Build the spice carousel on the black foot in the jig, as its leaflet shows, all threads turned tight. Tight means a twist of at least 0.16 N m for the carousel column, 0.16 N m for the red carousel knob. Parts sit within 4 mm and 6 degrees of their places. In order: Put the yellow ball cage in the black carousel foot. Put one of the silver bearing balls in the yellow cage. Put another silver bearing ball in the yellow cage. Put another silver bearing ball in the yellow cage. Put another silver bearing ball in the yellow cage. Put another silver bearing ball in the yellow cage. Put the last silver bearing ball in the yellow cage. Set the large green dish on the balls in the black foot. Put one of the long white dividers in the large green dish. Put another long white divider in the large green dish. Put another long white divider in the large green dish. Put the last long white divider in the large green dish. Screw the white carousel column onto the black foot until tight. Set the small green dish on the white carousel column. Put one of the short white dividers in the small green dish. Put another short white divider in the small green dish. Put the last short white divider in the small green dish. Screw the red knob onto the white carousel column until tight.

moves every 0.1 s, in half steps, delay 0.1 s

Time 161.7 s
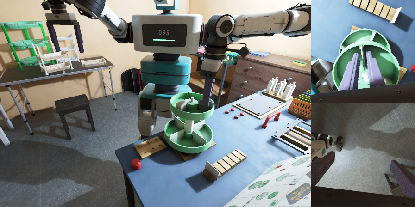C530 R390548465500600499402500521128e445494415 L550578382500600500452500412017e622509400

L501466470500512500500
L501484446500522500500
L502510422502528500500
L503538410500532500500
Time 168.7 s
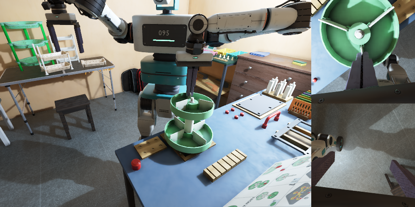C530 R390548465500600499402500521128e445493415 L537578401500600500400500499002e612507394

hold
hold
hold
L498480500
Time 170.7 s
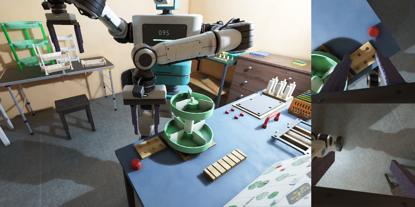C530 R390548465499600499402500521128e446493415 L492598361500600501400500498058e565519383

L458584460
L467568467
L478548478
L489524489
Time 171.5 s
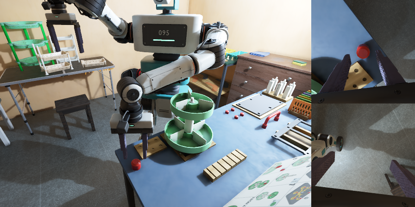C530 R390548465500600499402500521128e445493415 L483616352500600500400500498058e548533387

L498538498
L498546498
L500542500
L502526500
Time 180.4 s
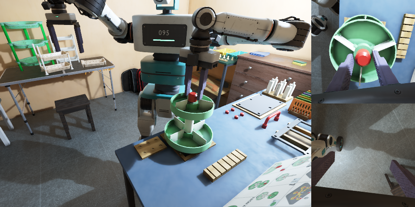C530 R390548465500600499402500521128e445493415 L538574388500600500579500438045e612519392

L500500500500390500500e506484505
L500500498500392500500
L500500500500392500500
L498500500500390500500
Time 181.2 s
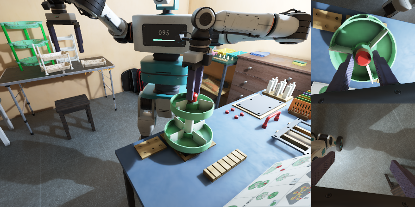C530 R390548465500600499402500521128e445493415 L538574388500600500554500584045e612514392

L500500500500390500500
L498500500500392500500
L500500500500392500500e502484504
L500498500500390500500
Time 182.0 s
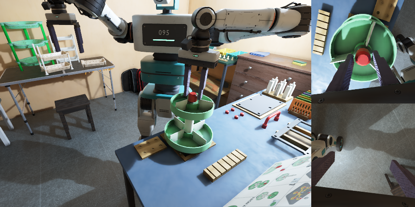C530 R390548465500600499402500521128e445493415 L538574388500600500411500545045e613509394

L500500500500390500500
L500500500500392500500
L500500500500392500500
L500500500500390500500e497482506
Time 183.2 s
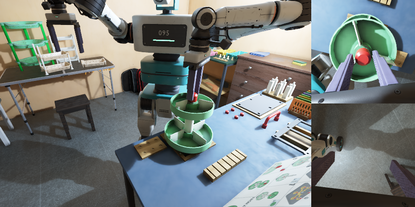C530 R390548465500600499402500521128e445493415 L538574388500600500443499418039e613503396

hold
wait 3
L500500500500546500500
L500500500500592500500
L500500500500608500500e498510496
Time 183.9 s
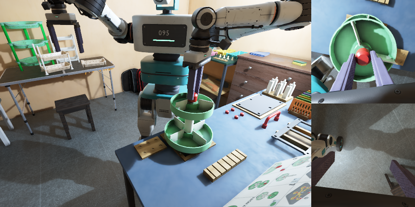C530 R390548465500600499402500521128e445493415 L538574388500600500432499427035e613504396

L500500500500608500500
L500500500500610500500
L500500500500610500500
L500500500500608500500
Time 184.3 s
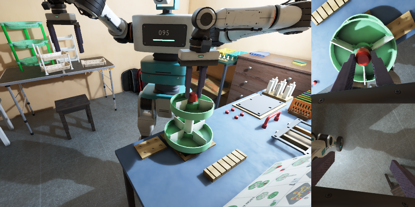C530 R390548465500600499402500521128e445493415 L538574388500600500400500501035e613507395

L500500500500608500500e500506498
L500500500500610500500
L500500500498610500500
L500500500498610500500
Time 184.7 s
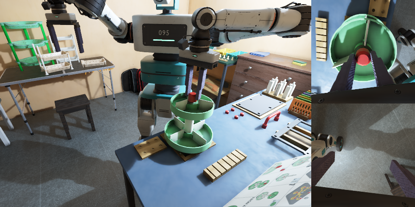C530 R390548465500600499402500521128e445493415 L538574388500600500433500574035e613509394

L500500500500610500500
L500500500500610500500e498508498
L500500500500608500500
L500500500500608500500
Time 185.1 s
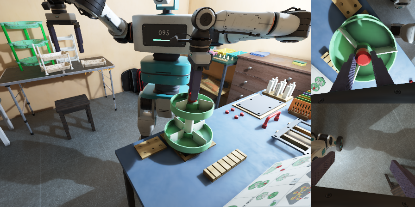C530 R390548465500600499402500521128e445493415 L538574388500600500511500599035e613512393

L500500500500610500500
L500500500500610500500e500508498
L500500500500610502500
L500500502500610502500
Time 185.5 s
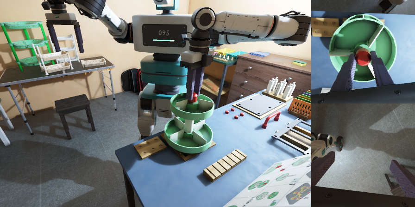C530 R390548465500600499402500521128e445493415 L538574388500600500581500559035e612515392

L498500500500608500500
L498500500500608500500e498504498
L500500500500610502500
L500500502500610502500
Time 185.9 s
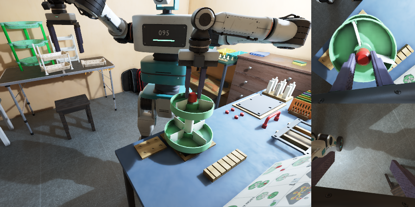C530 R390548465500600499402500521128e445493415 L538574388500600500598500480035e612517392

L500500500500610500500
L500500500500610500500
L500500500500602500510e502504500
L500500502500562500500
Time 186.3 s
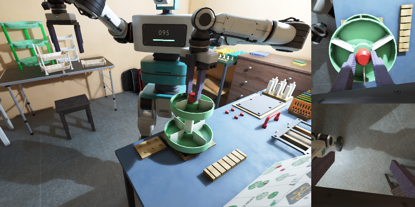C530 R390548465500600499402500521128e445493415 L538574388500600500550500413035e612520391

L500500500500520500500
hold
hold
hold
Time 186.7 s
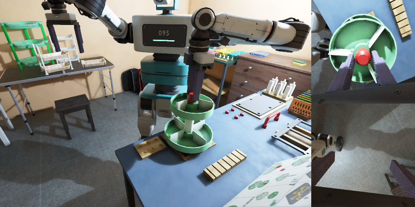C530 R390548465500600499402500521128e445493415 L538574388500600499524499403045e612520391

hold
hold
L500500500502454500500
L500500500500408500500
L500498500500392500500
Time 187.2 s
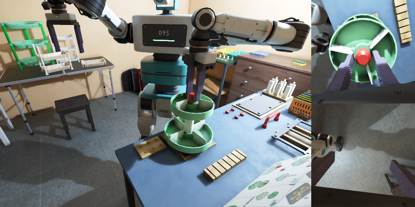C530 R390548465500600499402500521128e445493415 L538574388500600500547500412045e612520391

L500498502500392500500
L500500500500390500500e502488502
L500500500500390500500
L500500500500392500500
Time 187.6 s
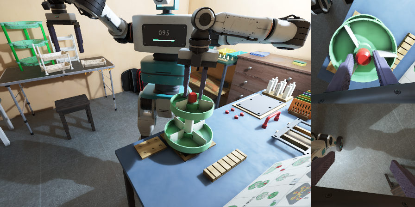C530 R390548465500600499402500521128e445493415 L538574388500600500597500476045e612518392

L500500500500392500500e506484505
L500500500500390502500
L500498500500390502500
L500500500500392500500
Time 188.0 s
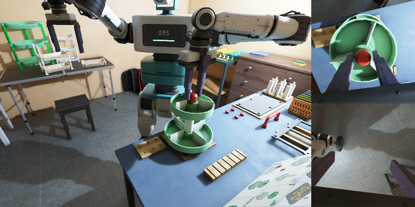C530 R390548465500600499402500521128e445494415 L538574388500600500583500556045e612515392

L500500500500392500500
L500500500500390500500e502488502
L500500500500390500500
L500500500500390500500
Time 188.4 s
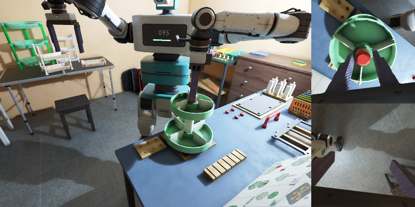C530 R390548465500600499402500521128e445493415 L538574388500600500514500599045e612513393

L500500500500392500500e502486504
L500498500500392502500
L500498500500390502500
L500500500500390500500e500484504
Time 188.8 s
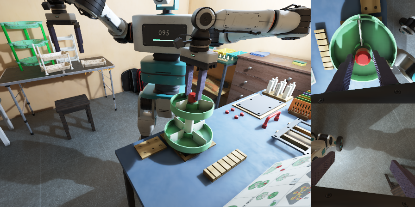C530 R390548465500600499402500521128e445493415 L538574388500600500436500577045e613510393

L500500500500392500500
L498498500500392500500
L500500500502390500500
L500500500500390500500e500484504
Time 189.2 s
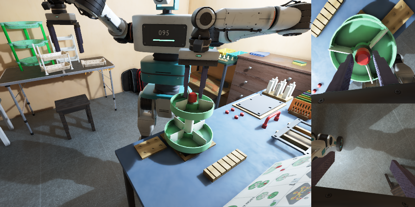C530 R390548465500600499402500521128e445493415 L538574388500600500400500505045e613507394

L500500500500398500500
L500500500500438500500
hold
L500500500500498500500
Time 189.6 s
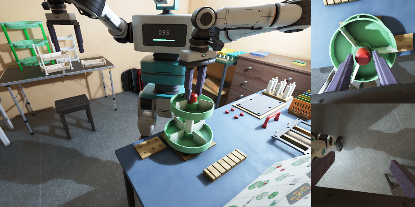C530 R390548465500600499402500521128e445493415 L538574388500600500415500448045e613505395

L500500500500500500480
hold
hold
hold
hold
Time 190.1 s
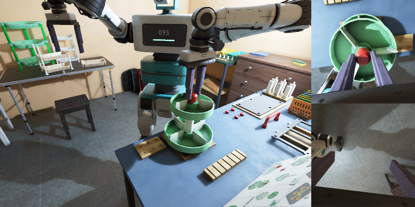C530 R390548465500600499402500521128e445493415 L538574388500600500415500448035e613505395

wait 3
L500500500500546500500
L500500500500592500500e498506498
L500500500500608500500
L500500500500610500500
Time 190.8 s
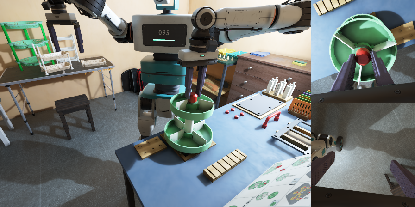C530 R390548465500600499402500521128e445493415 L538574388500600500402500480035e613506395

L500500500500610500500
L500500500500608500500
L500500500500608500500e500508498
L500500500500610500500
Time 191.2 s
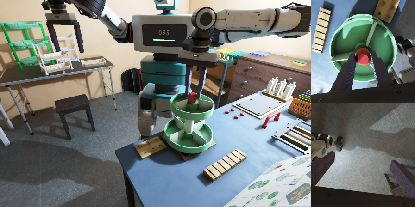C530 R390548465500600499402500521128e445493415 L538574388500600500419500559035e613510394

L500500500500610500500
L500500500500610500500
L498500500500610500500e502506498
L498500500500610500500
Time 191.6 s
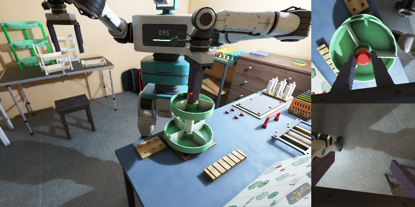C530 R390548465500600499402500521128e445493415 L538574388500600500490500599035e613512393

L498500500500608500500
L500500500500608502500
L500500500500610502500
L498500500500610500500e500506498
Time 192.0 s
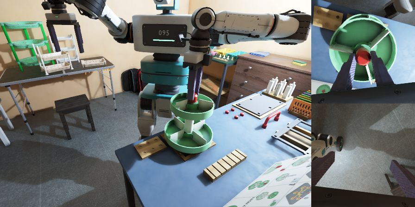C530 R390548465500600499402500521128e445493415 L538574388500600500567500575035e612515392

L498500502500610500500
L500500502500610500500
L500500502500610500500
L500500502500608500500
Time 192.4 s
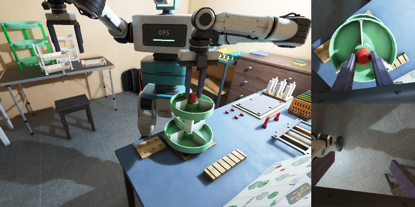C530 R390548465500600499402500521128e445493415 L538574388500600500600500500035e612517392

L500500500500608500500e502504500
L500500500500610500500
L500500502500610500500
L500500502500602500510
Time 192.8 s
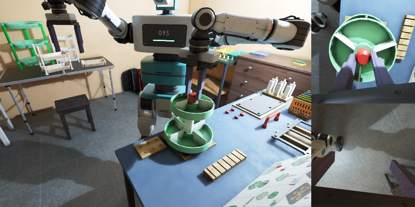C530 R390548465500600500402500521128e445494415 L538574388500600500567500426035e612519391

L500500500500564500500
hold
L500500500
hold
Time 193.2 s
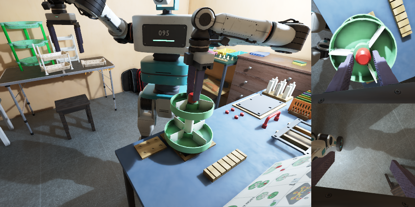C530 R390548465500600499402500521128e445493415 L538574388500600500524500403045e611521391

hold
L500500500500454500500
L500500500500408500500e506488503
L500500500500392500500
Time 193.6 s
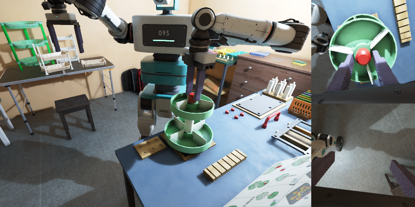C530 R390548465500600499402500521128e445494415 L538574388500600500547500412045e611521391

L500500500500390500500
L500500500502390500500
L500498500500390502500e504486504
L500498500500392500500
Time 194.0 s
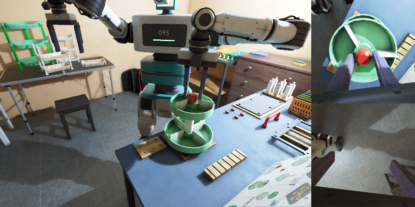C530 R390548465500600499402500521128e445493415 L538574388500600500597500476045e612518391

L500500500500392500500
L500500500500390500500
L500500500500390500500e506484505
L500500500500392502500
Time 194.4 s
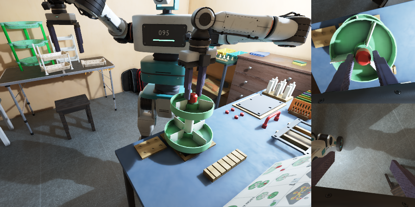C530 R390548465500600499402500521128e445493415 L538574388500600500583500556045e612516392

L500498500500392502500
L500500500500390500500
L500500500500390500500
L500500500500392500500e502482504
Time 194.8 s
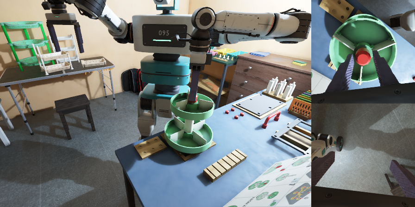C530 R390548465500600499402500521128e445493415 L538574388500600500514500599045e612513393

L500500500500392500500
L500498500500390500500
L500500500500390500500
L500500500500390500500
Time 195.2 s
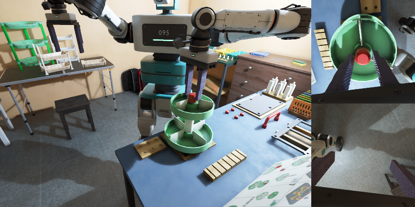C530 R390548465500600499402500521128e445493415 L538574388500600500436500577045e613510393

L500500500500392500500e502486504
L500500500500392500500
L498500500500390500500
L500500500500390500500e499482506
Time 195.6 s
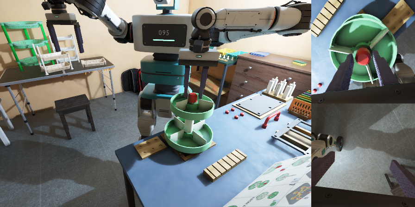C530 R390548465500600499402500521128e445493415 L538574388500600500400500504045e613508394

L500498500500400500500
L500498500500438500500
L500500500500478500500
hold
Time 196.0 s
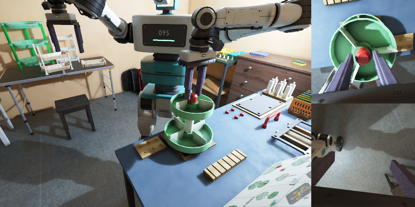C530 R390548465500600499402500521128e445493415 L538573388500600500415500448045e613505395

L500500500500500500480
hold
hold
hold
hold
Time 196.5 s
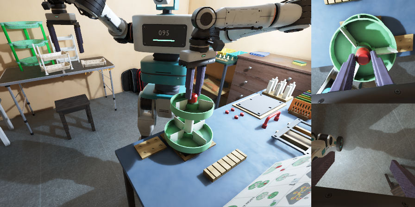C530 R390548465500600499402500521128e445493415 L538574388500600500415500447035e613505395

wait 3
L500500500500548500500
L500500500500594500500
L500500500500608500500e500510496
L500500500500608500500
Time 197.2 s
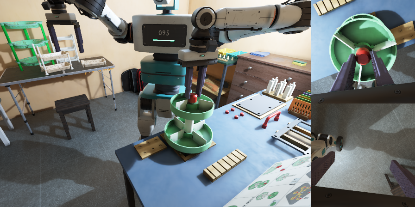C530 R390548465500600499402500521128e445493415 L538574388500600500402500480035e613506395

L500500500500610500500
L500500500500610500500
L500500500500608500500
L500500500500608502500e500506500
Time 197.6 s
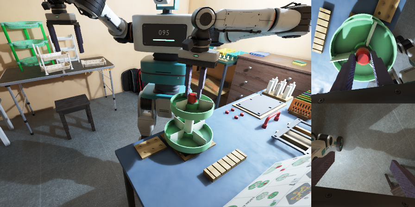C530 R390548465500600499402500521128e445493415 L538574388500600500419500559035e613509394

L500500500500610502500
L498500500500610500500
L498500500500610500500
L500500500500610500500
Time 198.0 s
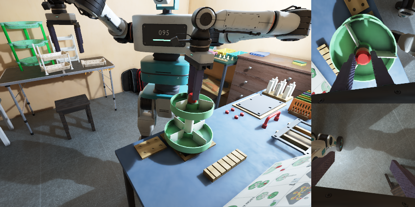C530 R390548465500600499402500521128e445493415 L538574388500600500490500599035e612512393

L500500500500610502500e504510500
L498500500500608500500
L498500500500608500500
L500500502500610500500
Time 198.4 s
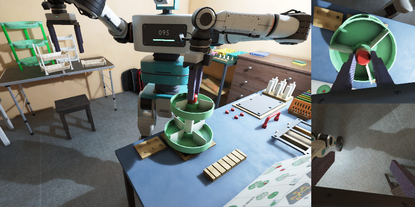C530 R390548465500600499402500521128e445493415 L538574388500600500567500574035e612514392

L500500502500610500500e500510498
L500500502500610500500
L500500502500610500500
L500500500500610500500e502504500
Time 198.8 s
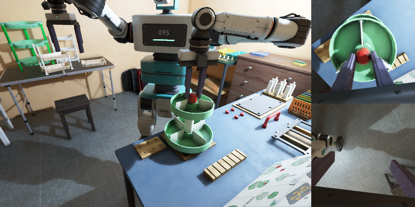C530 R390548465500600499402500521128e445493415 L538574388500600500600500500035e612517392

L500500502500608500500
L500500502500608500500
L500500500500610500500
L500500500500602500510
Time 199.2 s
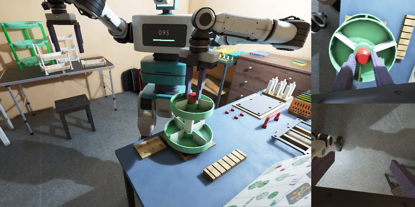C530 R390548465500600500402500521128e445493415 L538574388500600500567500426035e612519391

L500500502500562500500
L500500500500522500500
hold
hold
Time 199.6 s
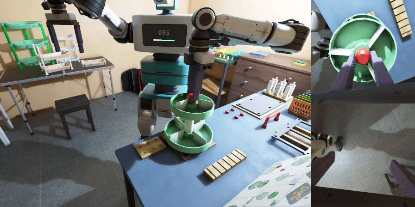C530 R390548465500600499402500521128e445493415 L538574388500600500524500403035e612521391

hold
hold
hold
L500500500500456500500e502488502
L500500500500410500500
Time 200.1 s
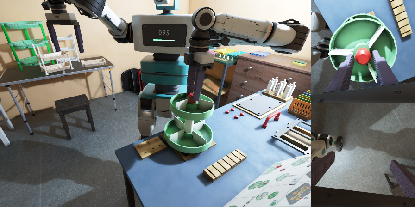C530 R390548465500600499402500521128e445493415 L538574388500600500529500404045e612521391

L500500500500396500500
L500500502502396500500
L500500500502394500500
L500500500500394500500e500488502
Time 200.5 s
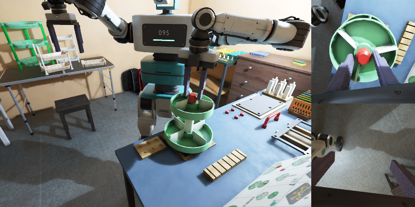C530 R390548465500600499402500521128e445493415 L538574388500600500588500453045e612519391

L500500500500394500500
L500498500500396500500
L500498500500396500500e502488502
L500500500500394500500
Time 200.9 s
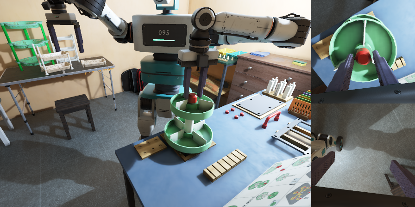C530 R390548465500600499402500521128e445493415 L538574388500600500595500531045e612517392

L500500500500394500500
L500500500500396500500e504486504
L500500500500396502500
L500500500500394500500
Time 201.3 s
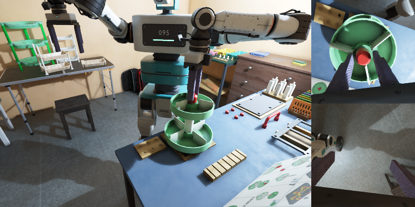C530 R390548465500600500402500521128e445493415 L538574388500600500544500590045e612514392

L500498500500394500500
L500500500500396500500e502484504
L500500500500396500500
L500500500500396500500
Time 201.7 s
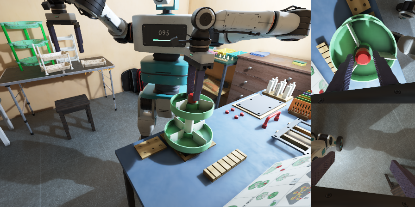C530 R390548465500600499402500521128e445493415 L538574388500600500465500594045e613511393

L500500500500396500500
L500500500500394500500
L500500500500394500500e503480506
L500500500500396500500
